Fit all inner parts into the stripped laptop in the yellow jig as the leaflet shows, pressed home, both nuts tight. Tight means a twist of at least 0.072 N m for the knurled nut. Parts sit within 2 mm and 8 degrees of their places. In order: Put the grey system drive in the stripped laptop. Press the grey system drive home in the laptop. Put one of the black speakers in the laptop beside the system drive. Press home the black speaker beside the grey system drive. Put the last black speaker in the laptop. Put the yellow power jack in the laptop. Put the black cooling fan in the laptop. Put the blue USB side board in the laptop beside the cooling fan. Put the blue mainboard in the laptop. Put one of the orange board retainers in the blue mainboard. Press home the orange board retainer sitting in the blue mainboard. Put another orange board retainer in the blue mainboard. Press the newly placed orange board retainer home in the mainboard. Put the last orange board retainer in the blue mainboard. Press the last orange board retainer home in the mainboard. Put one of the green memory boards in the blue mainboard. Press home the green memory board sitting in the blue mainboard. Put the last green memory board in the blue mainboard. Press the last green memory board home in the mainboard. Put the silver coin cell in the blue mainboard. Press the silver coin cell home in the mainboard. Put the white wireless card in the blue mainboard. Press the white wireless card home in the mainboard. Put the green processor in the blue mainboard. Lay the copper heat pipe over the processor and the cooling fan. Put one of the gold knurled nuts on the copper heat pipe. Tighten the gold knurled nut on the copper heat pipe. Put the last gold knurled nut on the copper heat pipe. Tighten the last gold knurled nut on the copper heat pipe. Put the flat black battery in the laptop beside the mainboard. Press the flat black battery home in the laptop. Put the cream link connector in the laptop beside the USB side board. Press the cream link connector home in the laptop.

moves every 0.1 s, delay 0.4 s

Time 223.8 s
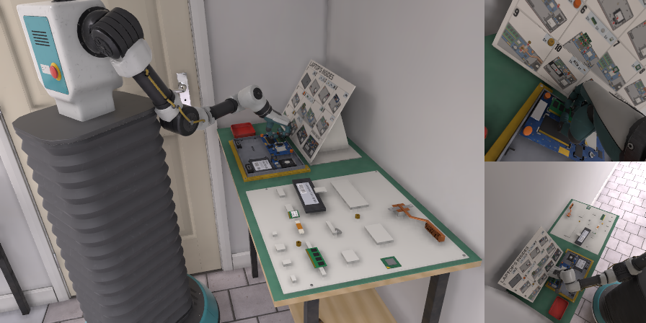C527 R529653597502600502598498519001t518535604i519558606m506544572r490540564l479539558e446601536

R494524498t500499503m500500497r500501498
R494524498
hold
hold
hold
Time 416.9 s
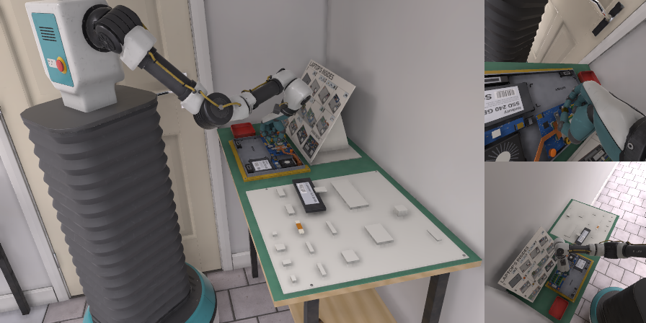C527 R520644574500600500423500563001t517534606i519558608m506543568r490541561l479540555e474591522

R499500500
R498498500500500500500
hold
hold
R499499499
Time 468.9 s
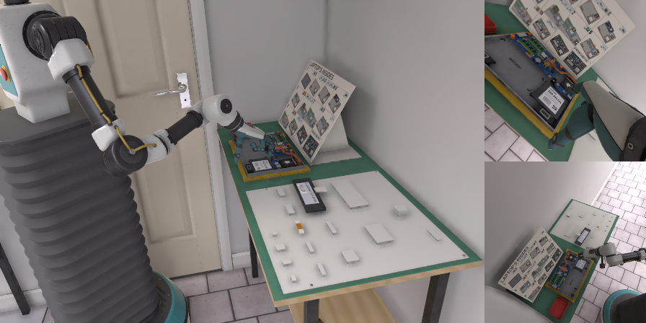C527 R501639538500600501592500540096t515488623i524606624m506606625r490540566l479539559e419601474

R540499450500509500500t500504500i500498500m500499500
R542498448500510499500t500511500i500495500m500496500r500501498l500500499
R541498449500510499500t500504500i500498500m500498500r500501500l501500500
R538498454499509500500t500497500i500499500l500500501
R534499458499508500500i500501500r500500501l500500501
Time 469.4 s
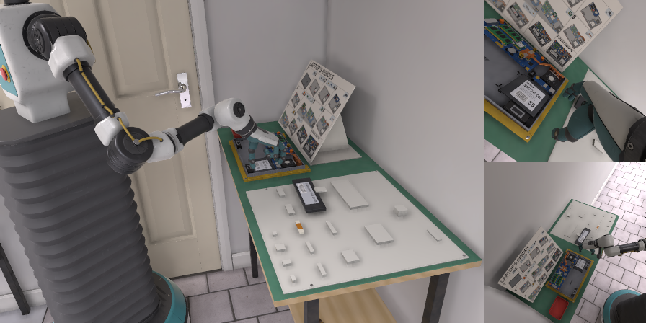C527 R516639520500600501595500530071t515505624i524590625m506591625r490540566l479539559e430589463

R526503468500506499500
R518508477499504499500
R508511489
R502510497
R498506501
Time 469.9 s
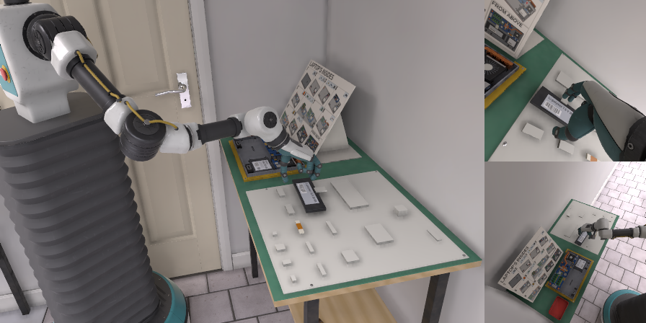C527 R538640495500600501599500514067t515506625i524588625m506589625r490541566l479539560e439581463

hold
hold
hold
hold
hold
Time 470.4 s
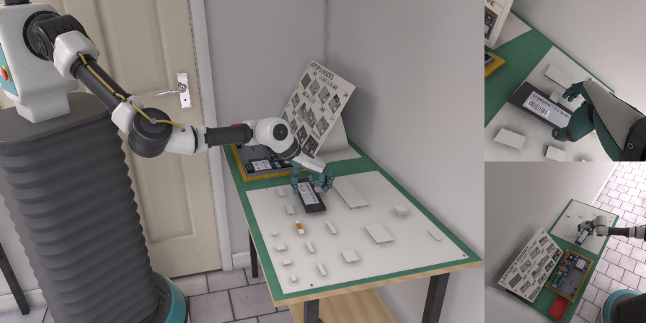C527 R542645491500600500599500511068t515506625i524588625m506589625r490541566l479539560e440583467

hold
hold
hold
R499497500
hold
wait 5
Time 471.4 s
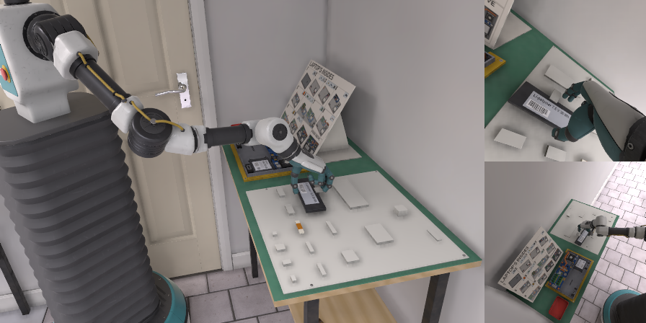C527 R542645491500600500599500511068t515506625i524588625m506589625r490541566l479539560e440583467

R498502500500501500500
R498507500
R499510501
R499509501501500500500
R499508500
R498506500500500500500
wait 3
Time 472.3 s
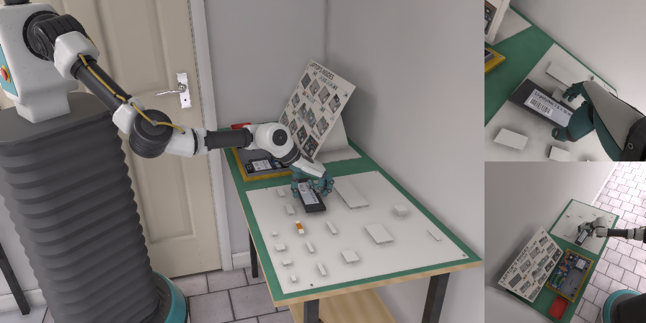C527 R542649491500600501599500511068t515506625i524588625m506589625r490541566l479539560e440585471

Rt500511500i500488500m501488500
Rt500512500
Rt500511500i500489500m500488500
Rt500503500i500499500m500500499
Rt501515498i499495499m499495498r500500498l500500498
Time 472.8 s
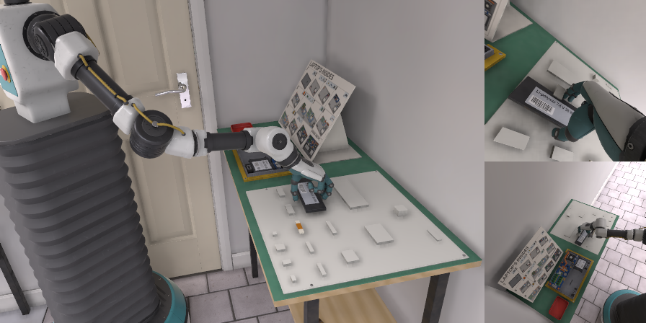C527 R541651491500600501599500511064t515507625i524586626m506587625r490541566l479539560e439586471

Rt502527495i499490498m499490497r500500497l501500497
Rt502529494i499487498m499488497
R499498501t502530494i499483498m500484497r500500497l501501497
Rt502529494r499500497
Rl500500498
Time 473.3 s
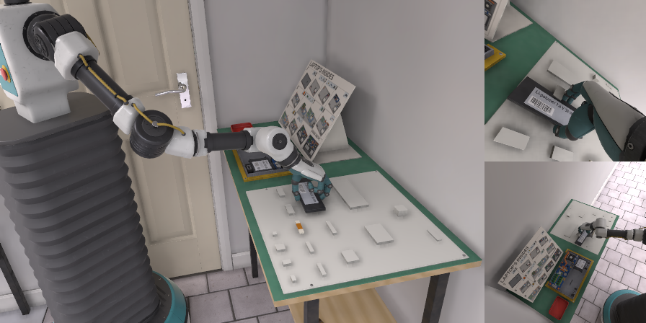C527 R541651491500600501599500511053t515513624i523581625m506581625r490541564l479539558e439586471

Rr500500497l500500498
hold
Rr500501497l500501498
hold
hold
Rr500501498l500501498
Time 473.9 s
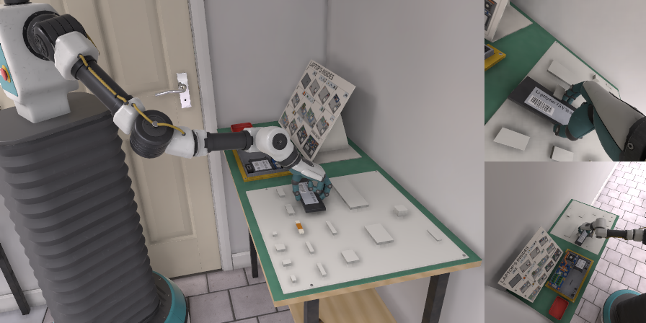C527 R541651491500600501599500511052t515513625i524580626m506580625r490540559l479540554e439586471

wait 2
R499491500r499501499
R499483501
R497473507
R492468516
R486474532500499500500
R480486547501498500500
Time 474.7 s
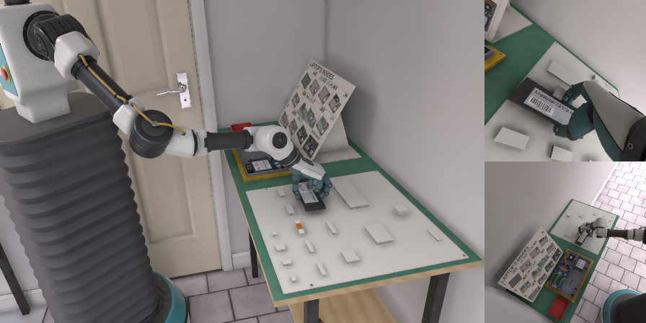C527 R542648491500600500599500510052t515513625i524580626m506580625r490542556l478541551e439585469

R476495558
R474497564501498500500
R474497565
R474498565501498501500
R474498563
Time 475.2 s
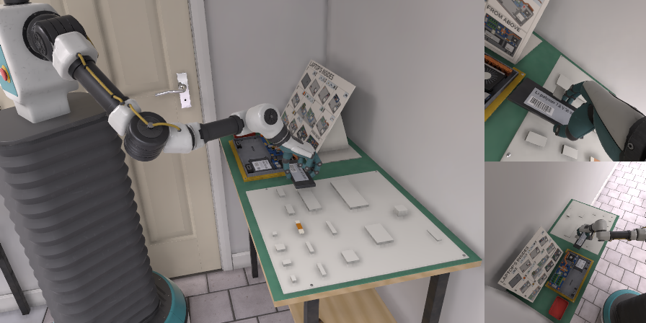C527 R533639510500600501599500512052t515513625i524580626m506580625r489542556l478541551e436588470

R474498563501498500500
R474497564501498500500
R474497563501498500500
R475498560501498500500
R477499555
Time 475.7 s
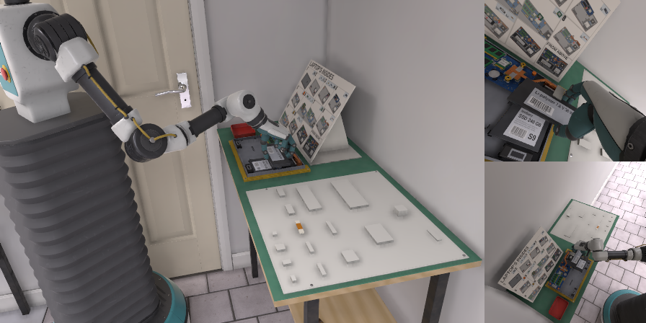C527 R518638544500600502599500515052t515513625i524580626m506580625r489542556l478541551e427602496

R481503544501499500500
R486508532
R491515519501499500500
R495518510
R497517503
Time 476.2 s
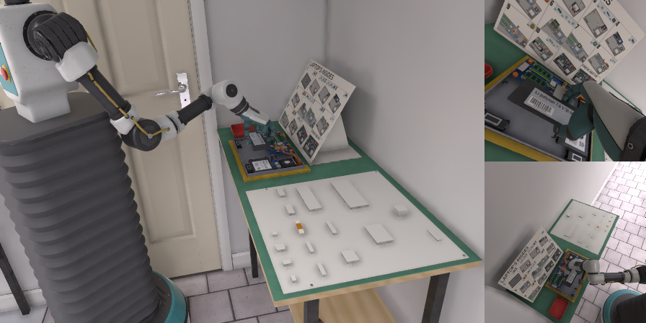C527 R506639573499600503598500518052t515513625i524580626m507580625r489542556l478541551e417604522

R498512501
hold
R498500500
hold
hold
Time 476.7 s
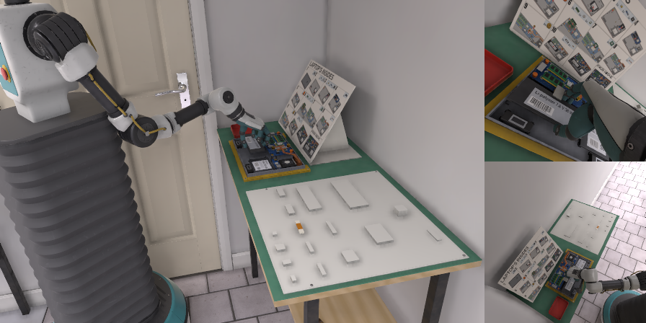C527 R503648579499600504598500519052t515513625i524580626m507580625r489542556l478541551e414604526

hold
hold
hold
R499499499501501500500
R499501499502501500500
R498503499
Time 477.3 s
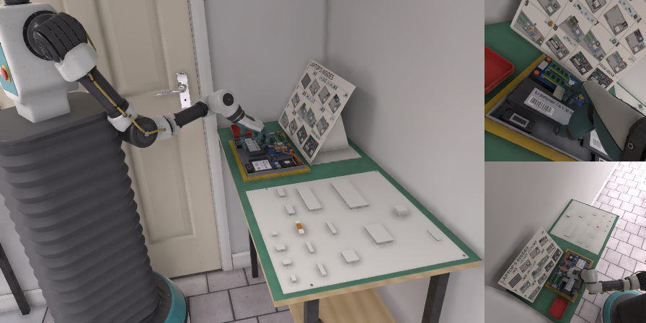C527 R503649579499600504598500519052t515513625i524580626m507580625r489542556l478541551e414604526

R498503499
R499501499
R499500500500499500500
R499499500500500500500
R499499500500502500500
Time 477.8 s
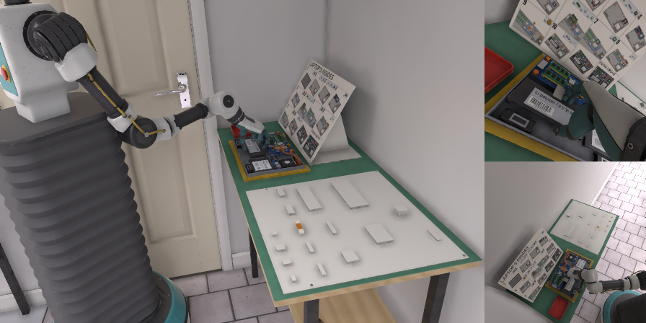C527 R503651579499600506598500518052t515513625i524580626m507580625r489542556l478541551e414605525

R499499500500503500500
hold
R499499500500499500500
R499499500500498500500
R499498500
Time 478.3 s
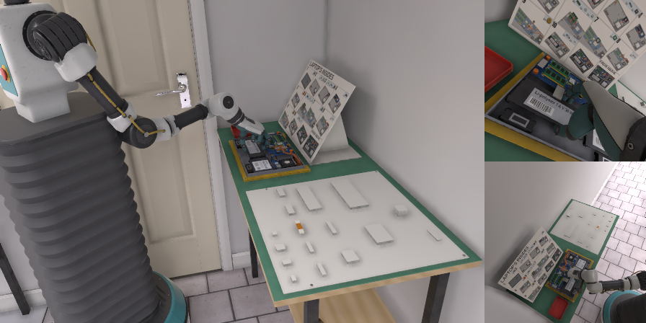C527 R503651579499600506599500516052t515513625i524580626m507580625r489542556l478541551e414604525

hold
hold
Rt501523496i499489498m500489497
R499499500t500508499i500496499m500496499
Rt500499500i500501500m500501500
Rt500497500i500503500m500503500
